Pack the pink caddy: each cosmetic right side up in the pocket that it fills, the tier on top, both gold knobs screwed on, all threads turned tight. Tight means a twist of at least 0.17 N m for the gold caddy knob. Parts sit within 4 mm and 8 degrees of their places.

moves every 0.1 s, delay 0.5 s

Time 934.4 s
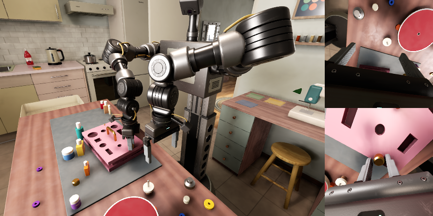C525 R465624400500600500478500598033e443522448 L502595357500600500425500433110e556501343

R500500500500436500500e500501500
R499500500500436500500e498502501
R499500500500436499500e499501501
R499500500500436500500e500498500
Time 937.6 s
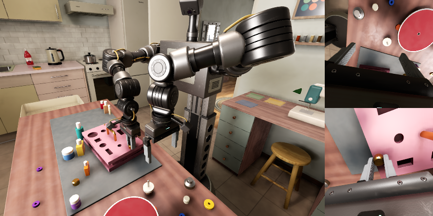C525 R465624401500600500443500582024e439531450 L502595357500600500425500433110e556501343

R500500500500564500500e500500499
R500500500500565500500e500499499
R500500500500565500500e500499499
R500500500500564500500e500501499
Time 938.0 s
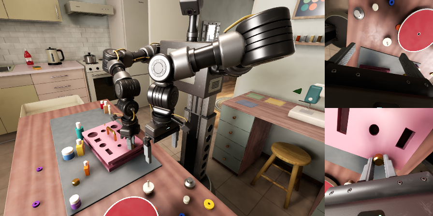C525 R465624400500600500539500592024e439531450 L502595357500600500425500433110e556501343

R500500500500564500500e500503499
R500500500500564500500
R500500500500560500500
R500500501501541500500
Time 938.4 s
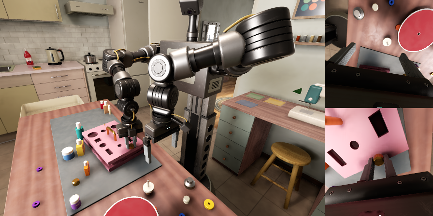C525 R465624400500600500596500529024e439531450 L502595357500600500425500433110e556501343

hold
R500500500500503500500
hold
hold
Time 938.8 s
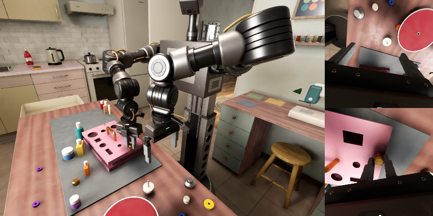C525 R464624400500600500584500446024e439534451 L502595357500600500425500433110e556501343

R500500500500500500510
R500500500500500500509
hold
hold
hold
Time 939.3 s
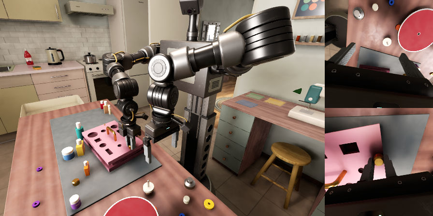C525 R464624400500600500575500434024e438535451 L502595357500600500425500433110e556501343

hold
R500500500500475500500e502490497
R501500500500451500500
R501499500500436500500
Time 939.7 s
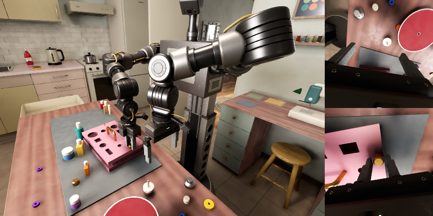C525 R464624400500600500575500434033e439535451 L502595357500600500425500433110e556501343

R501499500500435500500
R500500500500435500500e507482496
R500500501500436500500
R501499501500436500500
R501499501500436500500
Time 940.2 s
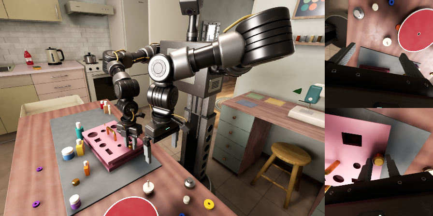C525 R465624400500600500598500481033e439531450 L502595357500600500425500433110e556501343

R501499500500436500500
R500500501500435500500e502495499
R500500501500435500500e498500501
R500500501500435500500e498502501
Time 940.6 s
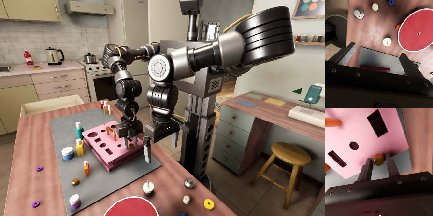C525 R465624400500600500577500564033e442524448 L502595357500600500425500433110e556501343

R499500500500435500500e500500500
R499499500500435500500e499498501
R500500501500435500500e499497501
R500499501500439500482e498501501
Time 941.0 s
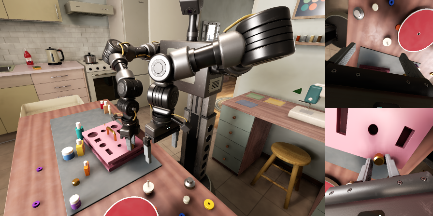C525 R465624400500600500510500600033e443521448 L502595357500600500425500433110e556501343

R500499501500460500500
R500500501500483500500
R500501500
R500501500500504499500
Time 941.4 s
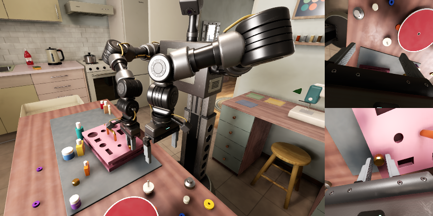C525 R465624400500600500429500570033e443521448 L502595357500600500425500433110e556501343

R501501500500525500500
R501501500500548500500
R501501500499562500500
R501501499499565500500
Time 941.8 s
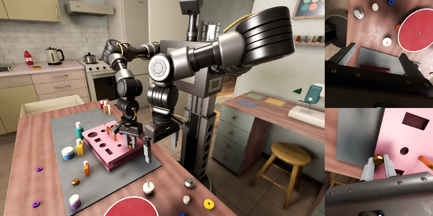C525 R465624401500600500405500531024e443521448 L502595357500600500425500433110e556501343

R501501499500567500500e496517502
R500501499500567500500
R500501499499566500500e498507501
R500501499499566500500e499503500
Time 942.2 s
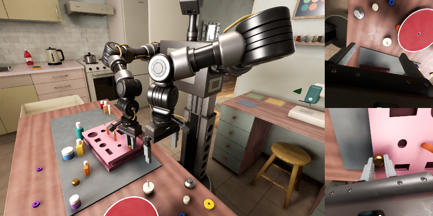C525 R465624401500600500425500566024e442524449 L502595357500600500425500433110e556501343

R500501499500566500500e501501500
R500501500500566500500e500502499
R500501500500565500500e500499499
R500501500500566500500e500499499
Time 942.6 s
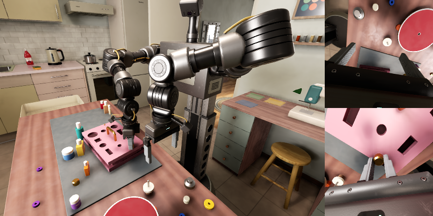C525 R465624400500600500505500600024e440531450 L502595357500600500425500433110e556502343

R500501500500565501500e501501500
R500501500500565501500e500506501
R500501500500566500500
R500501501500563500500
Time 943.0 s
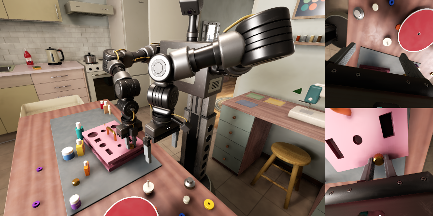C525 R465624400500600500588500548024e440531450 L502595357500600500425500433110e556501343

R500501501499542500500
R500501500500519500500
R500501500500506500500
hold
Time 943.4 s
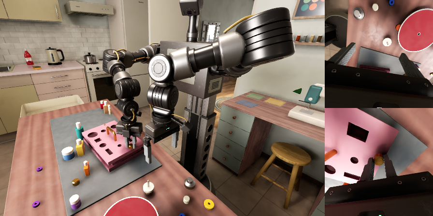C525 R464624400500600501597501474024e440531450 L502595357500600500425500433110e556502343

hold
R500501500500501500500
R500501500500501500510
R500501500500501500509
